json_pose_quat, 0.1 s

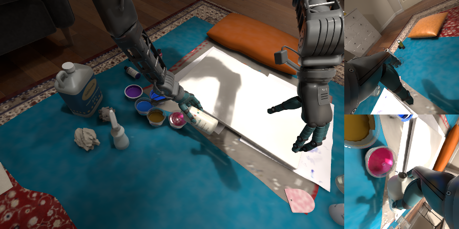R 236 -39 120, 73 46 -50, -68 54 -49, 61, tips 18 10 125, 22 86 126, 4 86 126, -12 76 121. L 452 79 357, 0 0 -100, -100 0 0, 96, tips 15 12 123, 21 -106 124, 4 -106 125, -13 -107 122. Base. Camera 554 -308 711, -50 24 -83, 28 95 11
{"right": {"position": [0.236, -0.039, 0.120], "rotation": [0.498, -0.478, 0.723, -0.010], "gripper": 0.061, "thumb": [0.018, 0.010, 0.125], "index": [0.022, 0.086, 0.126], "middle": [0.004, 0.086, 0.126], "ring": [-0.012, 0.076, 0.121]}, "left": {"position": [0.452, 0.079, 0.357], "rotation": [0.000, 0.707, -0.707, 0.000], "gripper": 0.096, "thumb": [0.015, 0.012, 0.123], "index": [0.021, -0.106, 0.124], "middle": [0.004, -0.106, 0.125], "ring": [-0.013, -0.107, 0.122]}, "base": [0.000, 0.000, 0.000]}

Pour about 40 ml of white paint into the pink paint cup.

{"right": {"position": [0.236, -0.041, 0.122], "rotation": [0.448, -0.499, 0.741, -0.023], "gripper": 0.047, "thumb": [0.020, 0.062, 0.107], "index": [0.021, 0.052, 0.118], "middle": [0.004, 0.066, 0.121], "ring": [-0.012, 0.072, 0.120]}, "left": {"position": [0.453, 0.079, 0.357]}}
